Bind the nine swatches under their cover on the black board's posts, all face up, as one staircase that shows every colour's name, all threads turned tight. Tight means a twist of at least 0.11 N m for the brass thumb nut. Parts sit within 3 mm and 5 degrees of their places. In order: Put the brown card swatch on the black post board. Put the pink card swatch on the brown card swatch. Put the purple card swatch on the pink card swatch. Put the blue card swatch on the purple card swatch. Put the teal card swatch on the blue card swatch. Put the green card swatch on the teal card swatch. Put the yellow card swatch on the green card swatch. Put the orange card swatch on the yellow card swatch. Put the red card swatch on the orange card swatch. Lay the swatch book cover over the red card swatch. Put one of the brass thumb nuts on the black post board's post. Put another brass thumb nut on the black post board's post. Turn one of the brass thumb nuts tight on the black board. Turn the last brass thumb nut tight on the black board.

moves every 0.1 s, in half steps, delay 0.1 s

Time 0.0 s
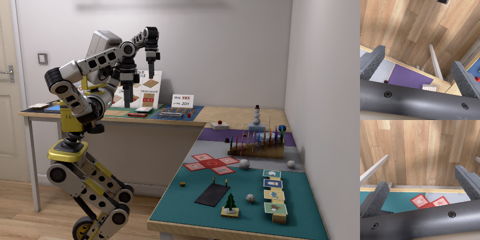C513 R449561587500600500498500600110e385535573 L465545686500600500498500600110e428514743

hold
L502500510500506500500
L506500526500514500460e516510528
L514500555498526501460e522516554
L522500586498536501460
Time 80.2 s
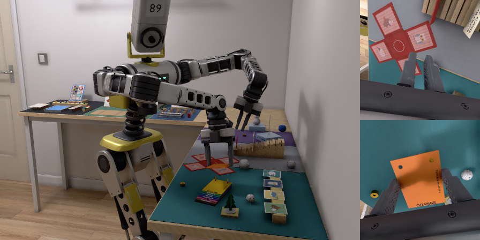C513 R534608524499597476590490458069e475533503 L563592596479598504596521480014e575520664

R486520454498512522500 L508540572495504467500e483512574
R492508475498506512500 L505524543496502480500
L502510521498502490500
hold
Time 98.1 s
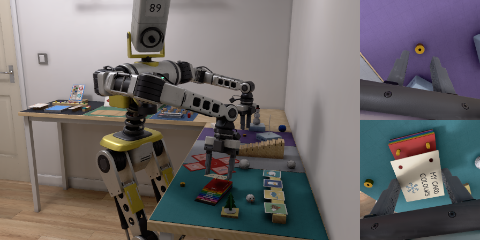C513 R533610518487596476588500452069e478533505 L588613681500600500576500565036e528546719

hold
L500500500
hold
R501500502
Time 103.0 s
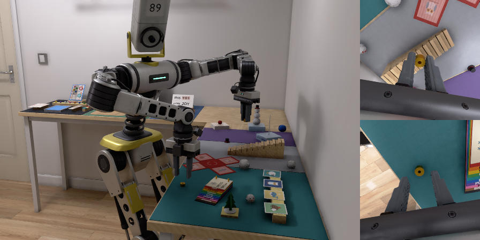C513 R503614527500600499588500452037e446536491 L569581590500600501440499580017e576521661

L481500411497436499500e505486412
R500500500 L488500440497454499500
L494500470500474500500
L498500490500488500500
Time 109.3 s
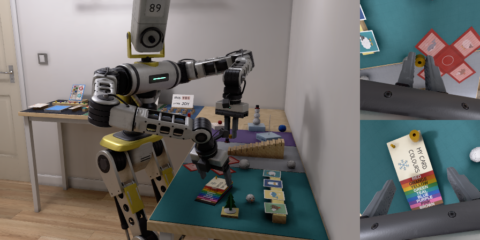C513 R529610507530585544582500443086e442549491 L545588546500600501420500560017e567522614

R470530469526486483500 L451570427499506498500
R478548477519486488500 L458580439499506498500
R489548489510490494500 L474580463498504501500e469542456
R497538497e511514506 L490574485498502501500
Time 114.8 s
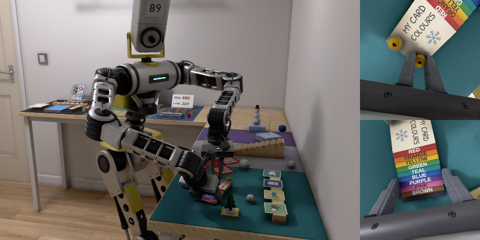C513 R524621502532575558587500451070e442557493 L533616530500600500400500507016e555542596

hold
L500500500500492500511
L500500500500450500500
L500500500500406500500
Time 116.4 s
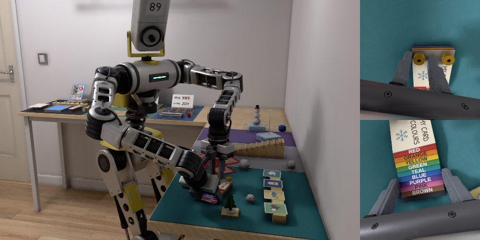C513 R524621502532575558587500451070e442557494 L533616530500600500587500450027e555542596

L500500500500378500500
L500500500500378500500
L500500500500378500500
L500500500500378500500e500496500
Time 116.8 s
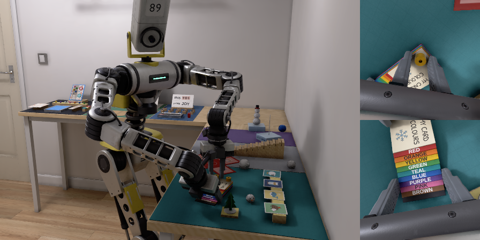C513 R524621502532575558587500451070e442557493 L533616530500600500593500537027e555542595

L500500500500378500500
L500500500500378500500e501494502
L500500500500378500500
L500500500500378500500e501496502
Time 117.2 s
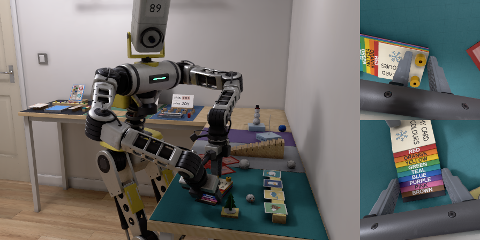C513 R524621502532575558587500451070e442557493 L533616530500600500539500592027e554541595

L500500500500378500500
L500500500500394500481e500492500
L500500500500478500500
L500498500500568500500
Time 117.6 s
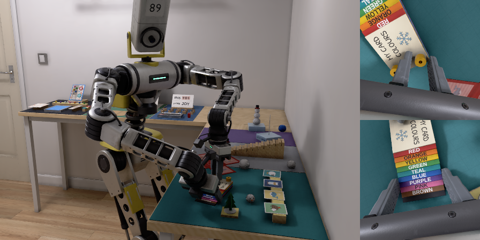C513 R524621502532575558587500451070e442557493 L533616530500600500454499589017e554540595

L500498500500614500500
L500500500500622500500e501502502
L500500500500622500500
L500500500500622500500e501500502
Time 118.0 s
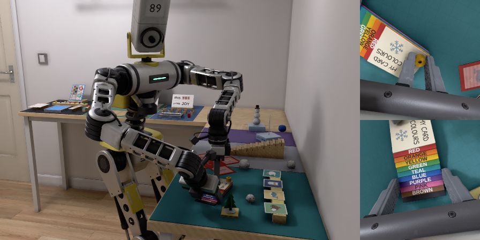C513 R524621502532575558587500451070e442557493 L533616530500600500532499595017e555541595

L500500500500622500500
L500500500500622500500e501500502
L500500500500622500500
L500500500500622500500e499500498
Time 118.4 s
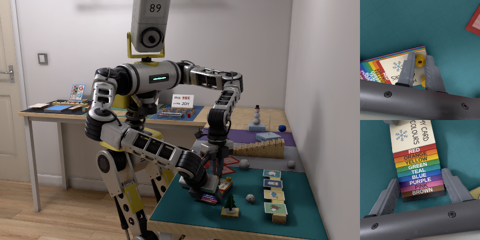C513 R524621502532575558587500451070e442557493 L533616530500600500594499534017e555541596

L500500500500622500500
L500500500500622500500
L500500500500622500500e498498496
L500500500502622499500
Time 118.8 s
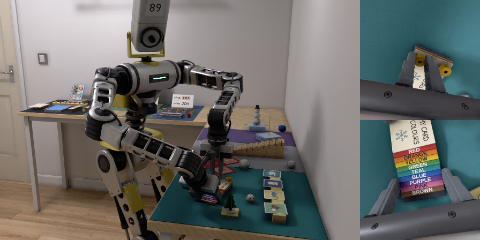C513 R524621502532575558587500451070e442557493 L533616530500600500585500448017e555541596

L500500500502622499500
L500500500500622500500
L500500500501622502500e499500498
L500500500501622502500
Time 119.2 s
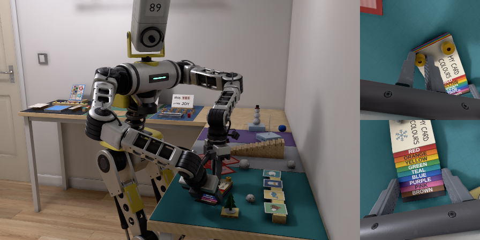C513 R524621502532575558587500451070e442557493 L533616530501600500512500401017e555542596

L500500500500622500500
L500500500500622500500e499500498
L500500500500622500500
L500500500500622500500
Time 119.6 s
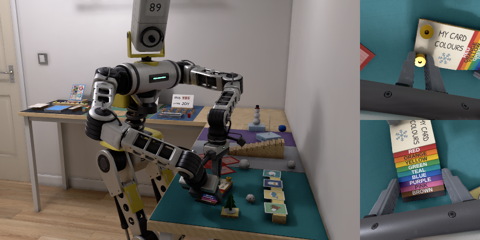C513 R524621502532575558587500451070e442557493 L533616530500600500430500428017e555542596

L500500500500622500500e499500498
L500500500500614500500
L500500500500574500500
hold
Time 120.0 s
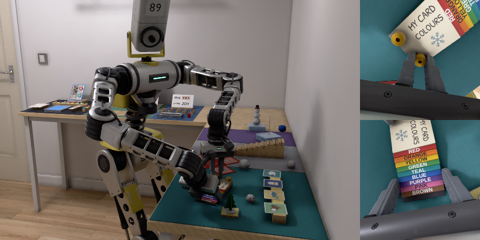C513 R524621502532575558587500451070e442557494 L533616530500600500400500497017e555542596

hold
hold
L500500500500450500510
L500500500500400500500e499496498
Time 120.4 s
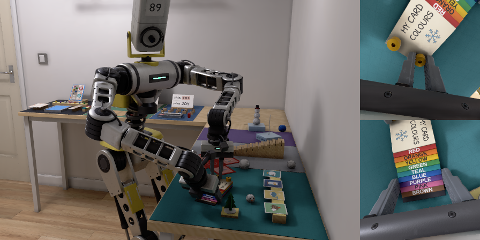C513 R524621502532575558587500451070e442557494 L533616530500600500400500505017e555543596

L500500500500380500500
L499500498500378500500
L500498500500378500500e500496500
L500500500500378500500
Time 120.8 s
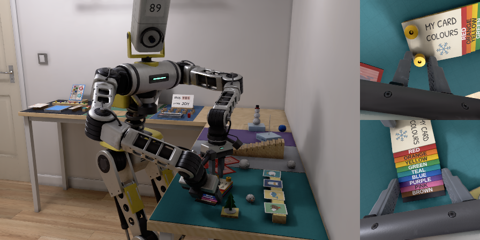C513 R524621502532575558587500451070e442557493 L533616530500600500424500435027e555543596

L500500500499378498500
L500500500499378498500e499494498
L500500500500378500500
L500498500500378500500
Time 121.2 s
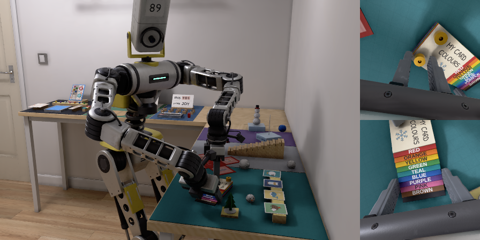C513 R524621502532575558587500451070e442557493 L533616530501600500515500401027e555542596

L500500500500378500500e501500502
L500500500500378500500
L500500500500378500500e500496500
L500500500500378500500
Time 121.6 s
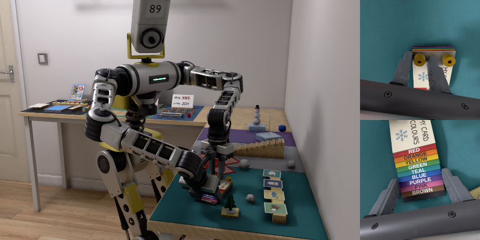C513 R524621502532575558587500451070e441558493 L533616530500600500587500450027e555542596

L500500500500378500500e497494499
L500500500500378500500
L500500500500378500500
L498502501500378500500e499498498
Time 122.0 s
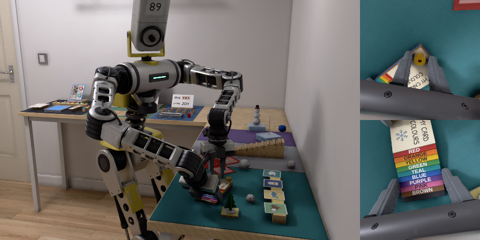C513 R524621502532575558587500451070e442556494 L533616530500600501596500527027e554541595

L500498500499378498500
L500498500499378498500
L500500500500378500500e499496498
L500500500498378501500
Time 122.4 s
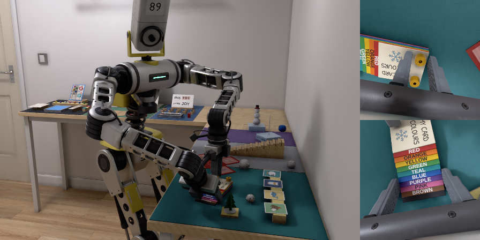C513 R524621502532574558587500451070e442557494 L533616530500600501529499596027e554540595

L499498498498378501500
L500500500500394500482e500496500
L500502500500478500500
L500500500500568500500
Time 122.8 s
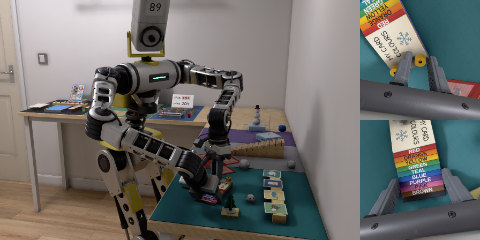C513 R524621502532575558587500451070e442557494 L533616530500600500456500590025e554540595

L500500500500614500500e499502498
L500500500500622500500
L500500500500622500500
L500500500500622500500e499500498
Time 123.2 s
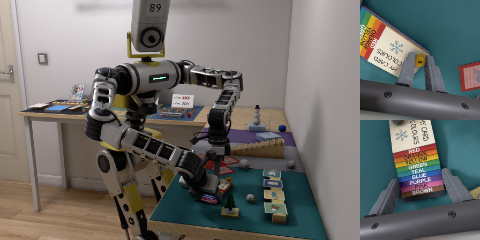C513 R524621502532575558587500451070e442557493 L533616530500600500532500595017e555541596

L500500500500622500500
L500500500500622500500
L500500500500622500500
L500500500500622500500e500498500
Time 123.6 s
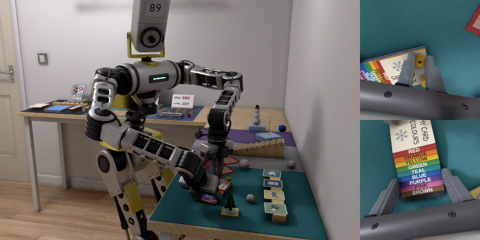C513 R524621502532575558587500451070e442557493 L533616530500600500589500545017e555541596

L500500500502622499500
L500500500502622499500
L500500500500622500500e500500500
L500500500500622500500
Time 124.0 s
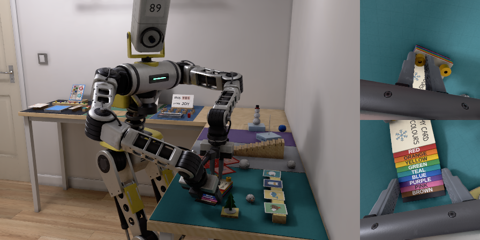C513 R524621502532575558587500451070e442557493 L533616530501600501585500448017e555542596

L499500498500622500500
L499500498500622500500e500500500
L499500498501622502500
L500500500500622500500
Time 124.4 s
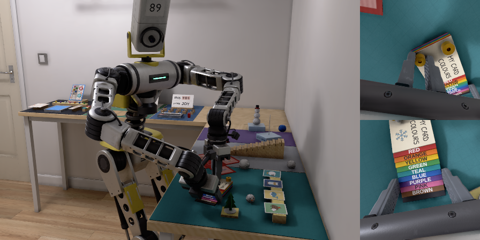C513 R524621502532575558587500451070e442557493 L533616530501600500524500403017e555542596

L500500500500622500500e500500500
L500500500500622500500
L500500500500622500500
L500500500500622500500e499500498
